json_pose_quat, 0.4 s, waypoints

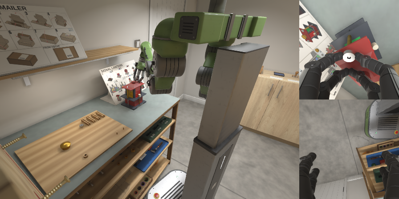R 164 -464 89, 0 0 -100, 0 100 0, 126, tips 18 -74 147, 18 74 147, -18 74 147, -18 -74 147. L 597 -26 189, 9 27 -96, -95 31 0, 19, tips 19 17 146, 18 -18 146, -18 -5 146, -18 5 146. Base. Camera -328 650 635, 66 -58 -48, -65 -76 3
{"right": {"position": [0.164, -0.464, 0.089], "rotation": [0.002, 0.001, -1.000, 0.000], "gripper": 0.126, "thumb": [0.018, -0.074, 0.147], "index": [0.018, 0.074, 0.147], "middle": [-0.018, 0.074, 0.147], "ring": [-0.018, -0.074, 0.147]}, "left": {"position": [0.597, -0.026, 0.189], "rotation": [0.118, -0.582, 0.800, 0.085], "gripper": 0.019, "thumb": [0.019, 0.017, 0.146], "index": [0.018, -0.018, 0.146], "middle": [-0.018, -0.005, 0.146], "ring": [-0.018, 0.005, 0.146]}, "base": [0.000, 0.000, 0.000]}

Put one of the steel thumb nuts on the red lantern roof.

{"right": {"rotation": [0.002, 0.001, -1.000, 0.001]}, "left": {"position": [0.607, -0.036, 0.189], "rotation": [0.144, -0.143, 0.979, 0.020], "gripper": 0.004, "thumb": [0.018, 0.003, 0.140], "index": [0.018, 0.002, 0.139], "middle": [-0.018, 0.012, 0.137], "ring": [-0.018, -0.012, 0.137]}}
